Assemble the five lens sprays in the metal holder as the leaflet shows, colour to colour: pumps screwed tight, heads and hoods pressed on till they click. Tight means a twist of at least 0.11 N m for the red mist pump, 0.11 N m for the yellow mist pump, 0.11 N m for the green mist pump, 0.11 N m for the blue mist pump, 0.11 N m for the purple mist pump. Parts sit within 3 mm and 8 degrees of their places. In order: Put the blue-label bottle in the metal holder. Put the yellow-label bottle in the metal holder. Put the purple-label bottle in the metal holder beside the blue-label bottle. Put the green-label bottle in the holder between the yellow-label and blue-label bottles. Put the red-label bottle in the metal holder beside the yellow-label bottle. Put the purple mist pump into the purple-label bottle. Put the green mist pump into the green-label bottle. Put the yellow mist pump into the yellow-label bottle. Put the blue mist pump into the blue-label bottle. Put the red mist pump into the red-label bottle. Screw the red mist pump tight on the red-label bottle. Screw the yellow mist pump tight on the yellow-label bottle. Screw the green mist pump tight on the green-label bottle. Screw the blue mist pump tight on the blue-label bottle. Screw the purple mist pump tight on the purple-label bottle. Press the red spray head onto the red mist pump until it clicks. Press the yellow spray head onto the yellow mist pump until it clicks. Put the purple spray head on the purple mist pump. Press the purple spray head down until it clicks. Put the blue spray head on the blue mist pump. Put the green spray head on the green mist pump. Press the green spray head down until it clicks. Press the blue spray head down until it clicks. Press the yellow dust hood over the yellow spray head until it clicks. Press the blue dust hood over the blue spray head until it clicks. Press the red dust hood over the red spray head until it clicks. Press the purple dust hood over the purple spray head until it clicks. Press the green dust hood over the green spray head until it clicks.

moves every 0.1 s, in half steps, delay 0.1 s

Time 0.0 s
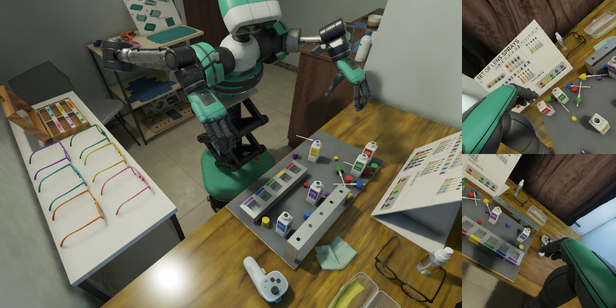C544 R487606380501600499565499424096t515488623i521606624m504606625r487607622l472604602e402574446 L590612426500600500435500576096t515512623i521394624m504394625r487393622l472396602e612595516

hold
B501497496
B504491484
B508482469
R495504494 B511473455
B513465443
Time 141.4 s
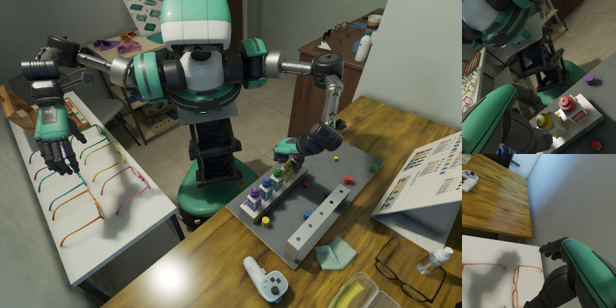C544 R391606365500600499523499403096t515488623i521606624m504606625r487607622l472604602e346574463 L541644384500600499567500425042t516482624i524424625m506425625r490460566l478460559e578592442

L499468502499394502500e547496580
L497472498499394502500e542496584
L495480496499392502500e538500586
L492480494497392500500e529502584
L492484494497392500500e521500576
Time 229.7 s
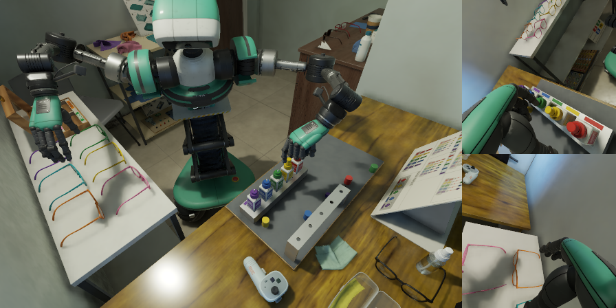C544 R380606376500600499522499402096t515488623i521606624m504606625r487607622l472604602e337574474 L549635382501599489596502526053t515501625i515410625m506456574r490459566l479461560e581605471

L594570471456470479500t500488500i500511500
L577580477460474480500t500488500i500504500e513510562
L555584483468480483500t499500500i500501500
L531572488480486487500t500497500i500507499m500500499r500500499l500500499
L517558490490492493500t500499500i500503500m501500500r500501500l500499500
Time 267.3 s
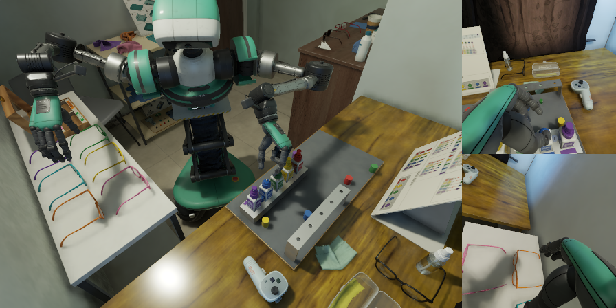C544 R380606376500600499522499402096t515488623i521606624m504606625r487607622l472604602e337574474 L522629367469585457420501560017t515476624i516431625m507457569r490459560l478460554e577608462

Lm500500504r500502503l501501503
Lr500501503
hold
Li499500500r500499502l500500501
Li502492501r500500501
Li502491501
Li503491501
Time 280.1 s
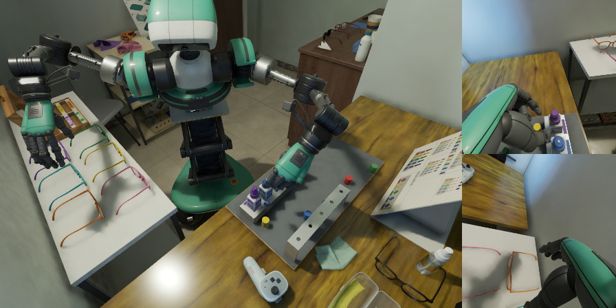C544 R378606371500600499522499402096t515488623i521606624m504606625r487607622l472604602e335574469 L522632357462589526555499583014t515473625i515432625m507456574r490460566l479461559e565613443

L505588494502518504500t500497500i500502500m499500500r500500499l500500499e473532480
L500560500t499508502i499495502m500500502r500500502l500500501e486522492
L498532503500502500500r500500501e496514499
L499506502t500505501
hold
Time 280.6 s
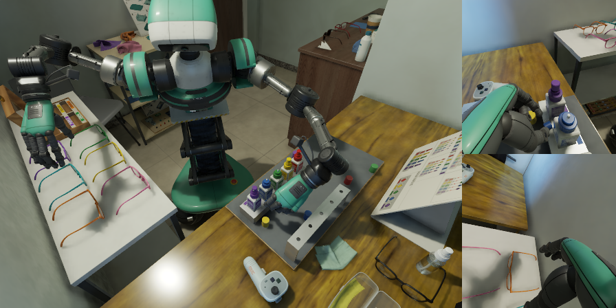C544 R378606371500600499522499402096t515488623i521606624m504606625r487607622l472604602e335574469 L524652355462587533567501574012t515472624i515433625m506456574r490460566l479461559e559620439

hold
L500500500
hold
hold
L496510502500506500500
L495522504500510497500
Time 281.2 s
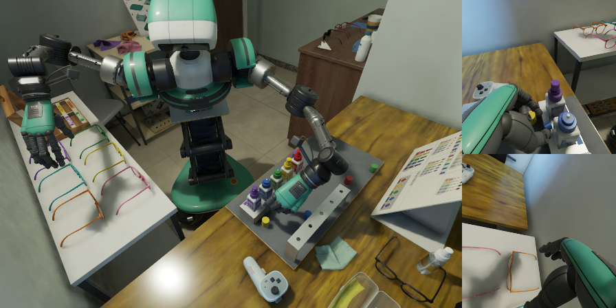C544 R378606371500600499522499402096t515488623i521606624m504606625r487607622l472604602e335574469 L523653355462587533567501574014t515474624i515432626m506456574r490460566l479461559e559620439

L494528505500508497500
L495526504
L495520504500502500500
L498512503
hold
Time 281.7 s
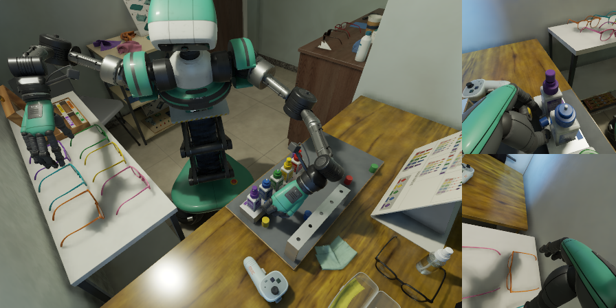C544 R378606371500600499522499402096t515488623i521606624m504606625r487607622l472604602e335574469 L522659356465587535571500571014t515474624i515433626m506456574r490460566l479461559e558623438

hold
Lt500494500i500506500
hold
Lt500494500i501507500
Lt500495500i501507500
Lt500496500i501507500
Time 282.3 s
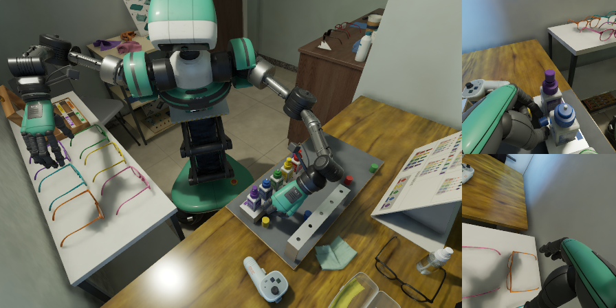C544 R378606371500600499522499402096t515488623i521606624m504606625r487607622l472604602e335574469 L522659356465587535571500571006t515468624i515438626m506456574r490460566l479461559e557623438

Lt500499499i500503499
Lt500495498i501507497m500500499r500500499l500500499
Lt500491497i501510496m500500497r500500497l501500497
L504490498i501509497
L508466493500498500500m500500497r500500497l501499497
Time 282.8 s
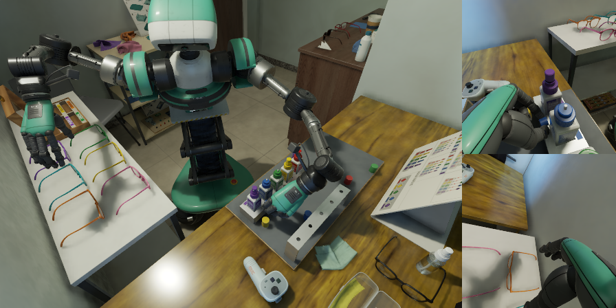C544 R378606371500600499522499402096t515488623i521606624m504606625r487607622l472604602e335574469 L522659357465587535571500571004t515467624i516441625m506456573r490460565l479461558e558623438

L506434495492508491500t501492498i501507498m500500497r500500497
L502408501476524475500t502495499i501504499m500500497r500500497l500500498
L494400508462538464500m500500497r500499498l500499498e518444503
L490410513454544461500
L491422516449546462500t500495499i500504499
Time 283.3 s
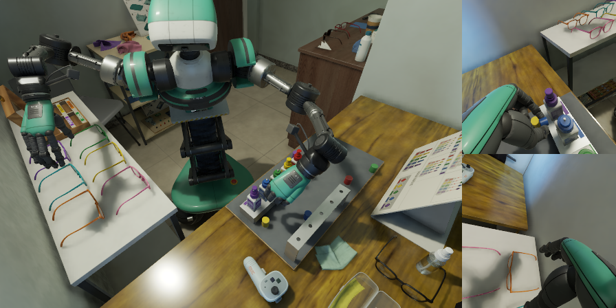C544 R378606371500600499522499402096t515488623i521606624m504606625r487607622l472604602e335574469 L523642356483596524580499560004t515467624i516441626m507456568r490460560l479460554e559614437

L492430517446546465500l500500501
L494440521444546468500
L495450524442546474500
L494462528441546479500
L494476531440546483500e546512569
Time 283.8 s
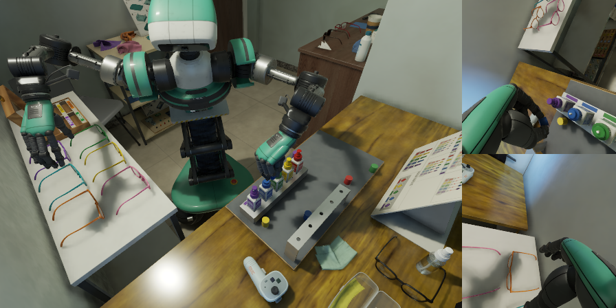C544 R378606371500600499522499402096t515488623i521606624m504606625r487607622l472604602e335575469 L523625359515595474597492525004t515467624i516440626m507456567r490459560l478459555e567609446

L496496535438546489500t501495498i501506498e547520585
L498520536439546495500t501494498i501507498
L498540533444542498500t501493498m500500499r499499499l500500499
L499562524452536501500t501492498i501507498m500500498r499499498l500500498
L501566516463528502500t501491498i501508498m500500497r500499498l500499498
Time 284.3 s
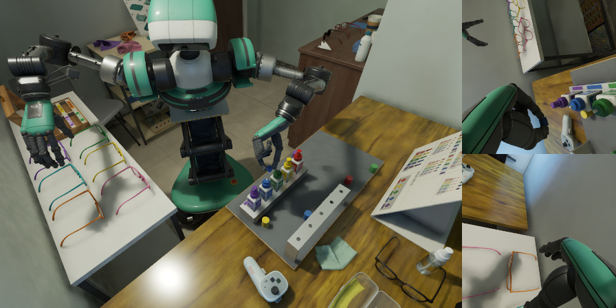C544 R378606371500600499522499402096t515488623i521606624m504606625r487607622l472604602e335574469 L521625366502565424599486491004t515467624i516441626m507456567r490459560l478459554e579615468

L501558508476518502500i501508497r500499498l500499498
L502538504489508502500t501494499i501506498
L502518501t501496499i501504499m500500501r500500501l501501500
Lm500500502l501501502
Lm500500503r500501502
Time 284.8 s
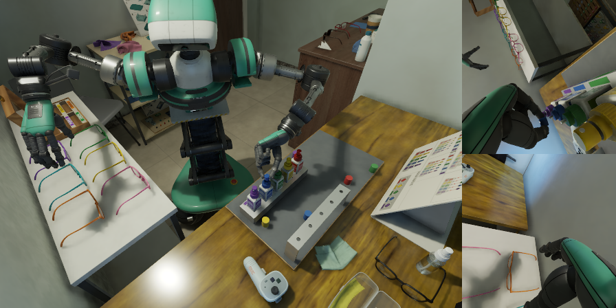C544 R378606371500600499522499402096t515488623i521606624m504606625r487607622l472604602e335574469 L521637367490549413597484480004t515467624i516441626m507456565r490458557l478459552e580619478

hold
L499500502499502504500
L500500503502502511500
L502502504502500517500
L502502504501500518500
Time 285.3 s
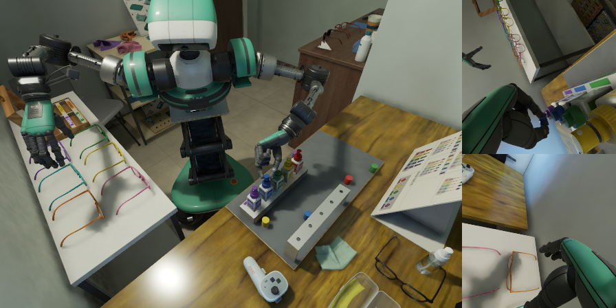C544 R378606371500600499522499402096t515488623i521606624m504606625r487607622l472604602e335574469 L521637368488549414597488479004t515467624i516440626m507456567r490459559l479459554e580620479

L503502502501500516500
L502500501
hold
hold
L500502500
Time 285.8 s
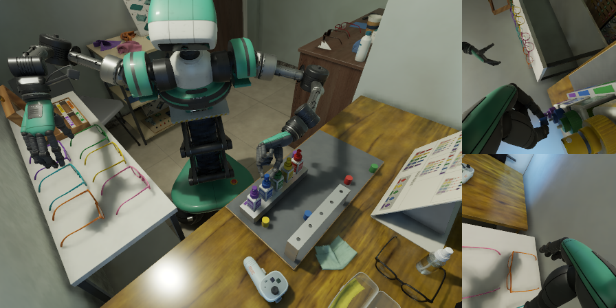C544 R378606371500600499522499402096t515488623i521606624m504606625r487607622l472604602e335574469 L521637368483548414598498480004t515467624i516440626m507456567r490459559l479459554e581620480

L500504500500500503500
L500506500
L500506500
L500504500
hold
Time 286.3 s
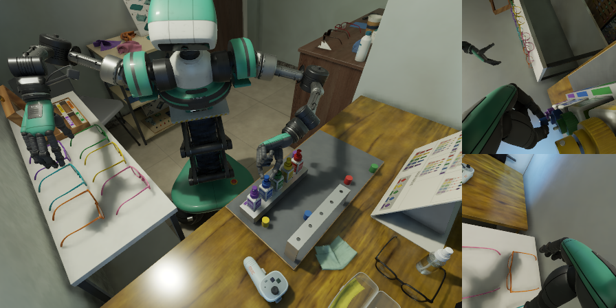C544 R378606371500600499522499402096t515488623i521606624m504606625r487607622l472604602e335574469 L521639368482548414598499480004t515467624i516440626m507456567r490459559l479459554e580621481

hold
Lt501497499i500504499r500500501l500500501
Lt500499500i500501500
L500500500t500501500i500499500r500500499l500500499
Lt500501500i500499500r500500499l500500499
Lt500502500i500498500
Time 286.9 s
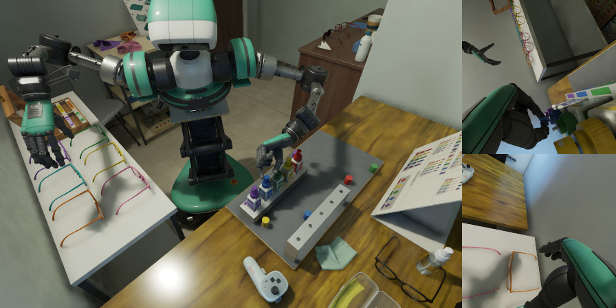C544 R378606371500600499522499402096t515488623i521606624m504606625r487607622l472604602e335574469 L521639368482548414598499480005t515467625i516439626m507456567r490459560l478459554e580621481

Lt500502500i500497500
Lt500505500i499494500m500500501r500500501l501500501
Lt500510500i499490500m500500502r500501503l501501503
Lt500511500i499489499r500502503l501501504
Lm500500502r500502503l500501504
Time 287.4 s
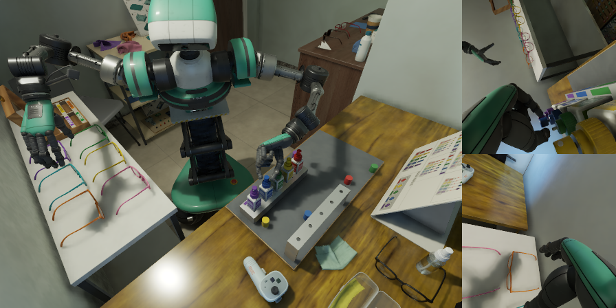C544 R378606371500600499522499402096t515488623i521606624m504606625r487607622l472604602e335574469 L521639368482548414598499480015t515474625i515432626m507456569r490459561l479460555e580621481

Lm499500502r500500502l500500502
Lm499501504r500500502l500500502
Lr500500502
Lm500500502r500500502
Lm500500501
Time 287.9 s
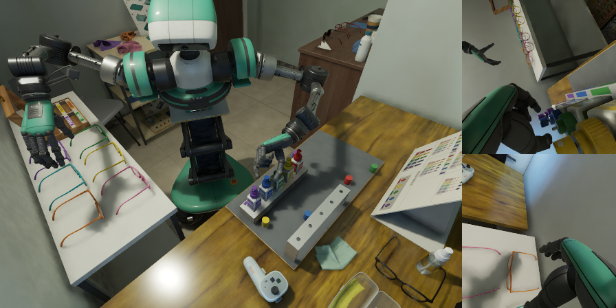C544 R378606371500600499522499402096t515488623i521606624m504606625r487607622l472604602e335574469 L521639368482548414598499480026t515481625i515425625m506457573r490461565l479461559e580621481

L500498500
L500494500
L500480500503494500500
L501468496508482499500
L505474486516462499500
L508486479521446498500
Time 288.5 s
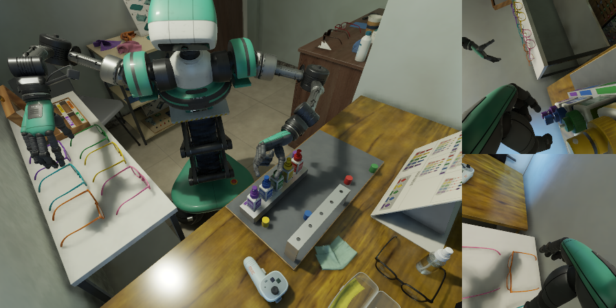C544 R378606371500600499522499402096t515488623i521606624m504606625r487607622l472604602e335574469 L521635368487551415599500485026t515481625i515424625m506457574r490460566l479461560e581620480

L509496474523436502500e498480469
L510498473524432505500
L512500471526428509500
L512500471526422512500
L513502470525418516500
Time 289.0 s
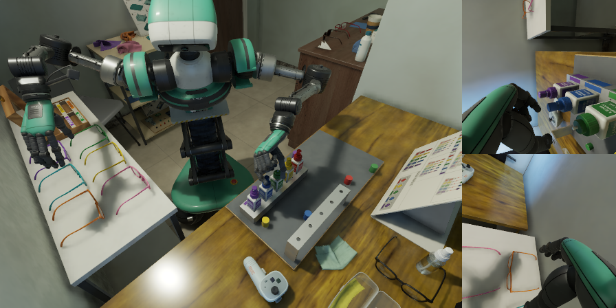C544 R378606371500600499522499402096t515488623i521606624m504606625r487607622l472604602e335575469 L525635362528569433592500539026t515481625i515424625m506457574r490460566l479461560e579617471

L513504470523416522500
L514506471521414526500
L515508474517414528500
L515508474513412530500e455500434
L516510475509412532500e456498442
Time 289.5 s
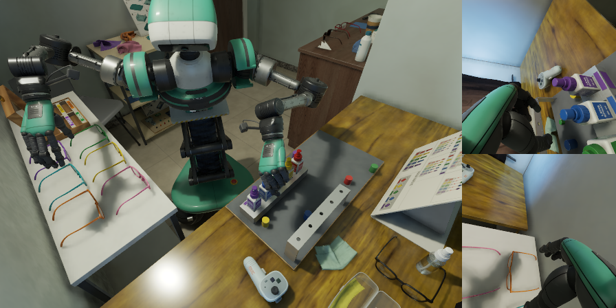C544 R378606371500600499522499402096t515488623i521606624m504606625r487607622l472604602e335575469 L530637356545587479541501591026t515481625i515424625m506457574r490460566l479461560e569619450

L518512476503410532500e457502450
L520514480496408535500e460508460
L519514482492408534500e464510468
L519516484486408532500
L518518486480408530500
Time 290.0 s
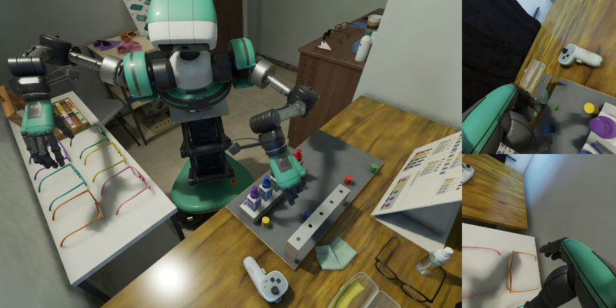C544 R378606371500600499522499402096t515488623i521606624m504606625r487607622l472604602e335574469 L534640351518598507462500592026t515481625i515424625m506457574r490460566l479461560e559620438

L517520488475408526500
L516520489472408521500
L513522490469406514500e468518483
L510526490466406509500
L509528492465408504500
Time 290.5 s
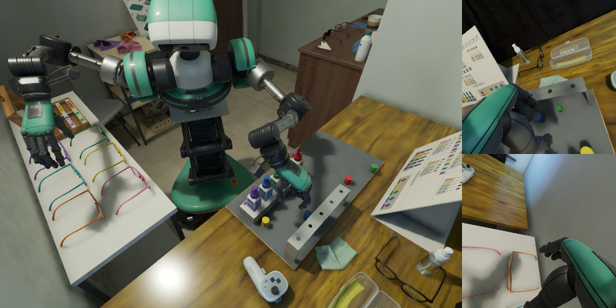C544 R378606371500600499522499402096t515488623i521606624m504606625r487607622l472604602e335575469 L537645346495599488406499533026t515481625i515424625m506457574r490460566l479461560e551625433

L504532491466410499500e464496475
L503536490466412492500e470456467
L507536488468416489500e461448466
L510536487474428488500e441470466
L510538487483450490500
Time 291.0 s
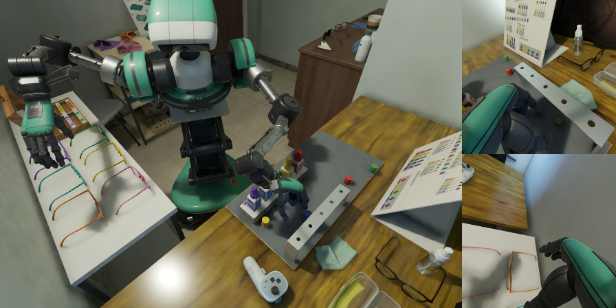C544 R378606371500600499522499402096t515488623i521606624m504606625r487607622l472604602e335574469 L539654342518591462411499455026t515481625i515424625m506457574r490460566l479461560e541621426

L512540484492476494500
L512532487
L508516493
hold
hold
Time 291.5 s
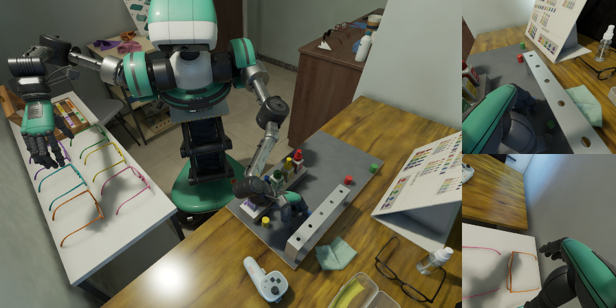C544 R378606371500600499522499402096t515488623i521606624m504606625r487607622l472604602e335575469 L543662339531587461424498436026t515481625i515424625m506457574r490460566l479461560e530621422

hold
L505512494t500495500i500504500
L508522489498498499500
L510526487t500495500i500504500
L508522489t500495500i500504500
